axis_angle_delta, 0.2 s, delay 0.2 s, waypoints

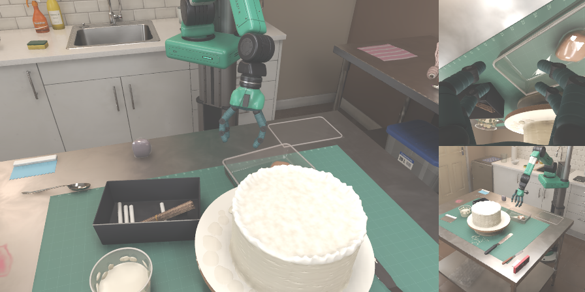R 507 418 116, 31 1 -95, -28 96 -8, 72, tips 18 -44 147, 18 44 147, -18 44 147, -18 -43 146. Camera 1219 745 638, -72 -40 -57, -49 87 0

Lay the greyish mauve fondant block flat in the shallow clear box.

position: 2.9 -9.5 -0.8; rotation: -0.39 0.84 0.39 18.1; gripper: 7.2; thumb: 0.0 0.0 0.0; index: 0.0 0.0 0.0; middle: 0.0 0.0 0.0; ring: 0.0 0.0 0.0
